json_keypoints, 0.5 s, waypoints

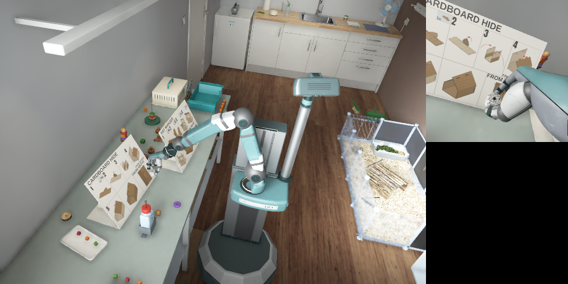R 159 -541 936, 34 -11 -93, -31 -95 0, 15, tips 15 26 124, 15 66 125, 7 45 63. Base. Camera 1291 -46 2074, -79 -13 -60, -21 97 8
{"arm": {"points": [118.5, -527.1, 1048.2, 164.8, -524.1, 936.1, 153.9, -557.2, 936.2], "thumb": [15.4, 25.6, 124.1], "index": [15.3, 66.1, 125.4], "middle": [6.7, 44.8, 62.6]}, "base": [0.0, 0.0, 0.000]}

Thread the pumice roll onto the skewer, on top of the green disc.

{"arm": {"points": [210.4, -584.3, 1118.3, 254.3, -581.9, 1006.2, 250.7, -601.8, 1006.1], "thumb": [16.2, 39.0, 121.2], "index": [17.5, 53.8, 121.9], "middle": [6.7, 44.8, 62.5]}, "base": [0.2, 0.0, 0.000]}
